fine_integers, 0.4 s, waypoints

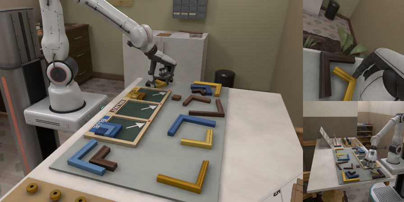R 454 247 31, 0 0 -100, 55 83 0, 45, tips 22 21 177, 21 112 178, 9 61 93, -14 58 83, -30 58 75. Base. Camera 767 -878 472, -28 86 -42, 95 31 0
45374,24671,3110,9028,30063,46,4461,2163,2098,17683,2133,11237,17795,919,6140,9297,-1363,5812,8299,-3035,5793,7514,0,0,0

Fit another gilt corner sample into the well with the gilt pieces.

45444,24658,3534,9025,30070,38,3072,2262,3652,17484,2252,9686,17598,919,6309,8938,-1422,6054,7934,-3026,5866,7310,-3,3,0
